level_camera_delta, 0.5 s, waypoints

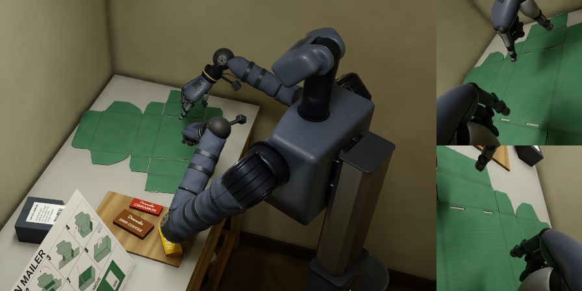R -36 1387 1671, -15 98 16, -77 -1 -64, 63, tips 15 -8 124, 15 97 126, 6 44 74, -10 40 66, -21 39 60. L -13 1372 1467, -7 99 9, 56 11 -82, 48, tips 15 -3 126, 15 -90 127, 6 -43 73, -10 -40 65, -21 -39 59. Base. Camera 1486, 3 68 73, 100 -4 0

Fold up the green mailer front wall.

R430559506504462503480t500518502i500486502m500500498r500500498l500500498 L537528562502487501498t500498496i500501496m500500501r500500501l500500501 B500500500
